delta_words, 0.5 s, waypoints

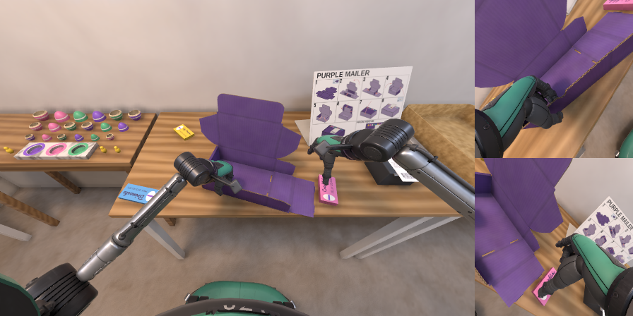R 240 408 331, 1 100 0, -11 0 99, 71, tips 15 -12 123, 15 104 124, 6 44 74, -10 40 67, -21 39 59. L -47 505 314, -2 100 -5, -44 -6 -89, 26, tips 15 -24 124, 21 -61 125, 4 -68 125, -12 -68 122, -28 -90 109. Base. Head 3 43. Camera 550, 0 75 66, 100 0 0

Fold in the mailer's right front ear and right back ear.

R close 1t500500500i500502500m500500500r500500500l500500500 L down 1 close 15t500493500i500509500m500511500r500510500l500500500 B500500500
